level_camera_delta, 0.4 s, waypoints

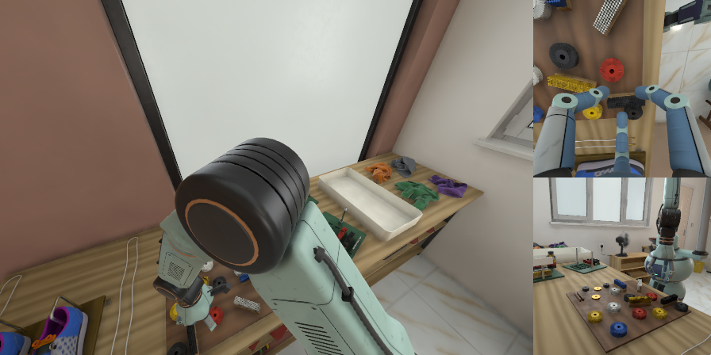R -193 662 197, 2 100 0, -16 1 -99, 43, tips 0 -29 147, 25 15 146, -26 15 146. Base. Camera 780, 0 58 81, 100 0 0

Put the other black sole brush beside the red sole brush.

R446521468499488501499t500500500i500499500m500500500 B500500500
